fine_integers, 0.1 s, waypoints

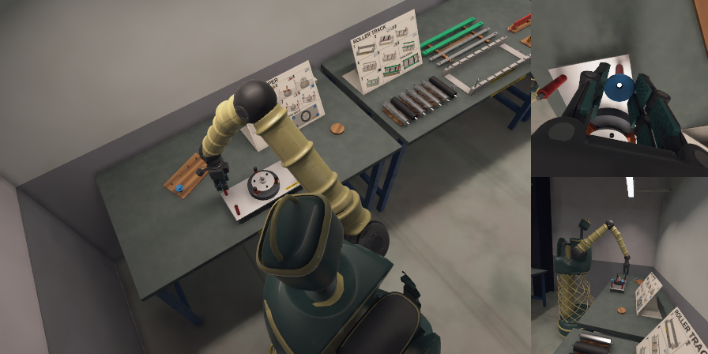R 718 -144 993, 1 0 -100, 75 -66 1, 36. Base. Camera -115 219 2289, 45 -33 -83, -70 -71 -11
71755,-14357,99294,28565,12908,75,3642,0,0,0

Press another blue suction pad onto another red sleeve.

71774,-14380,99368,28550,12970,67,5161,-3,3,1
